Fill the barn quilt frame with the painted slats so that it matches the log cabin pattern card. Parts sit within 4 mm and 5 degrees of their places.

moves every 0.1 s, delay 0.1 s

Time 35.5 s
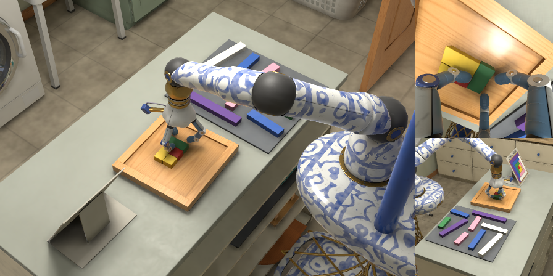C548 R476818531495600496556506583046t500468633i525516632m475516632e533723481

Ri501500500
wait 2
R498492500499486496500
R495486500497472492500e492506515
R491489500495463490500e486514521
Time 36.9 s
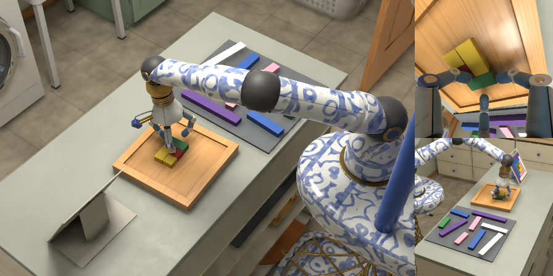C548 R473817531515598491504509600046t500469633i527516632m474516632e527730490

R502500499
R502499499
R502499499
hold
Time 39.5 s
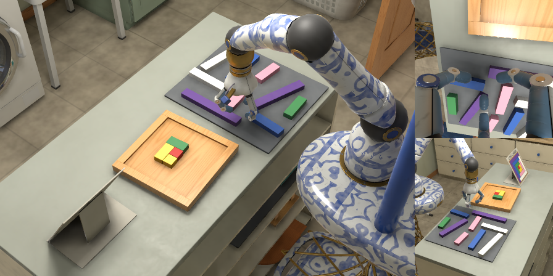C548 R524809554505600497445505583048t500468633i528516632m473516633e551698497

R557501529502478503500e528482525
R556502529502479502500e528485526
R551504526502485502500e521490524
R543508523502491501500
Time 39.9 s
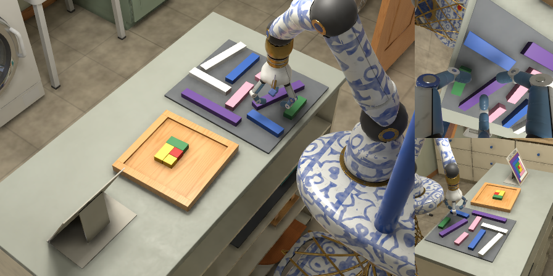C548 R548810564500600500423500564048t500468633i528516632m473516633e563690507

R532511517501495500500
R521513511
R511509506
hold
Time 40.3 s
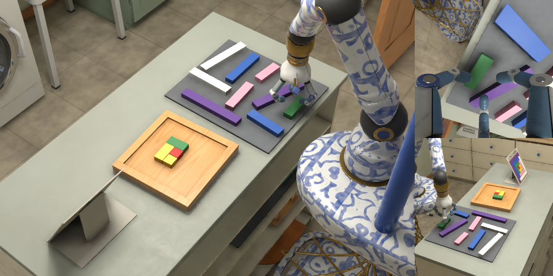C548 R560814570499600501419499559048t500468633i528516632m473516633e566690515

hold
hold
R501505500
R502510501501501500500
R502513501
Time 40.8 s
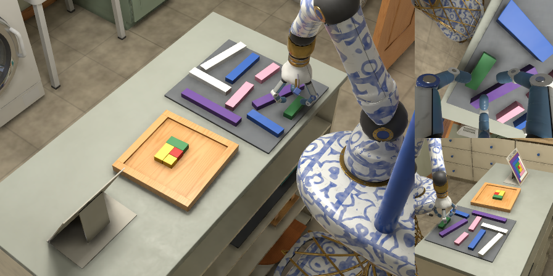C548 R561815570500600501419499559048t500468633i528516632m473516633e566690517

R501514500
R500512500
R500509500
hold
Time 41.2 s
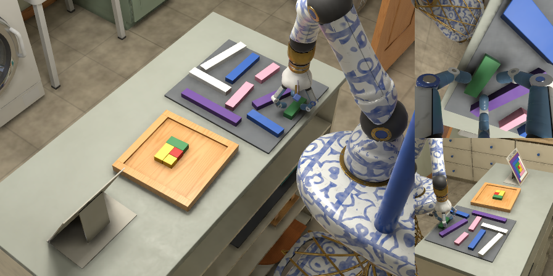C548 R561821570500600502420499560048t500468633i528516632m473516633e563693520

hold
R500500500
hold
Rt500503500i498499500m502498500
Rt500508500i493496500m507496500
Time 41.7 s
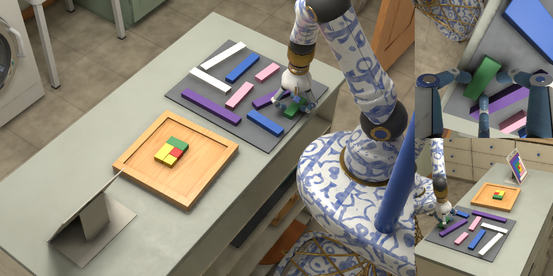C548 R561822570500600502420499560048t500468633i528516632m473516633e562693521

Rt500511500i490494500m510494500
Rt500507500i490494500m510495500
Rt500502499i500499499m500498499
Ri501498497m499497497
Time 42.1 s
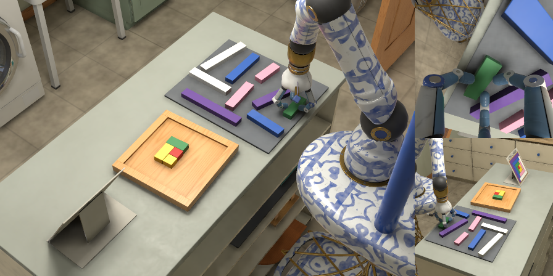C548 R561822570500600502420499560034t500473634i520514634m481514634e562693521

hold
Rt500503498
Ri501498500m499498500
hold
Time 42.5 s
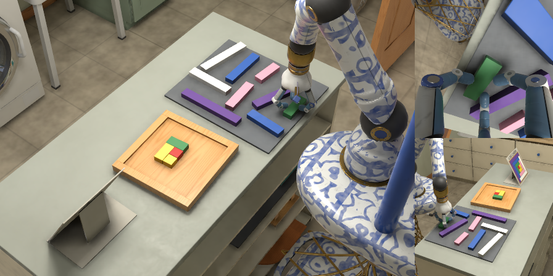C548 R561822570500600502420499560036t500473633i521514631m479514632e562693521

hold
R499491499
R496481497
R488474491
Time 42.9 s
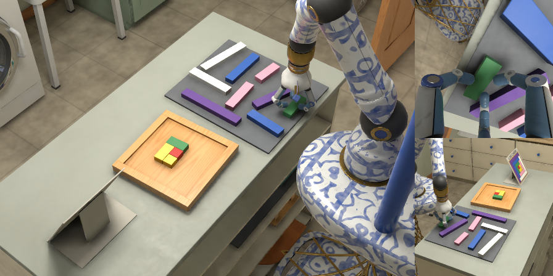C548 R561820570500600502420499560036t500473633i522514632m479514632e563693520

R479473485499500499500
R466480476e501496471
R456489469499499499500
R451496465
